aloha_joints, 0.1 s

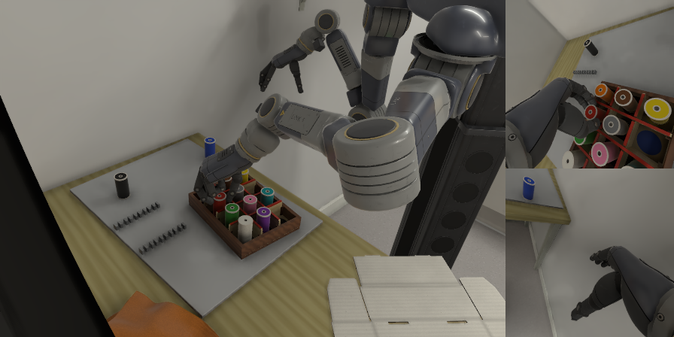R joints 95 9 -54 137 31 -108 -20, 324 -316 112, 0 0 -100, 100 0 0, 96, tips 15 -12 123, 21 106 124, 4 106 125, -13 107 122, -28 104 102. L joints 54 87 -111 117 38 -63 83, 462 188 72, 1 1 -100, -100 -5 -1, 22, tips 15 -27 124, 24 -64 125, 6 -65 125, -10 -42 56, -22 -42 51. Torso joints 571. Base. Camera 384 872 627, 1 -82 -57, -100 -5 5
[0.943, 1.524, -1.939, 2.036, 0.670, -1.102, 1.447, 0.23, 0.015, -0.027, 0.124, 0.024, -0.064, 0.125, 0.006, -0.065, 0.125, -0.010, -0.042, 0.056, -0.022, -0.042, 0.051, 1.657, 0.153, -0.948, 2.384, 0.540, -1.879, -0.355, 1.00, 0.015, -0.012, 0.123, 0.021, 0.106, 0.124, 0.004, 0.106, 0.125, -0.013, 0.107, 0.122, -0.028, 0.104, 0.102, 0.571, 0.000, 0.000, 0.000]

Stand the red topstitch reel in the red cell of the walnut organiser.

[0.942, 1.523, -1.939, 2.034, 0.671, -1.103, 1.447, 0.28, 0.015, -0.024, 0.124, 0.024, -0.068, 0.125, 0.006, -0.067, 0.125, -0.011, -0.042, 0.056, -0.022, -0.042, 0.051, 1.656, 0.154, -0.948, 2.384, 0.540, -1.879, -0.354, 1.00, 0.015, -0.012, 0.123, 0.021, 0.106, 0.124, 0.004, 0.106, 0.125, -0.013, 0.107, 0.122, -0.028, 0.104, 0.102, 0.571, 0.000, 0.000, 0.000]
